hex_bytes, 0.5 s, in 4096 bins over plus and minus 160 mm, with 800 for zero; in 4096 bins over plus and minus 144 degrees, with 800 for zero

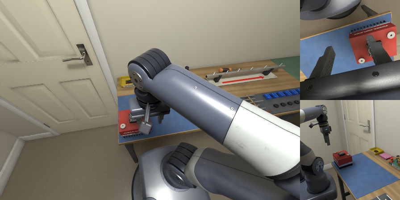R 0 374 189, 0 100 0, -98 0 -18, 60. Base. Camera 624, 0 80 60, 100 0 0

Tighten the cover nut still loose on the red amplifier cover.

done
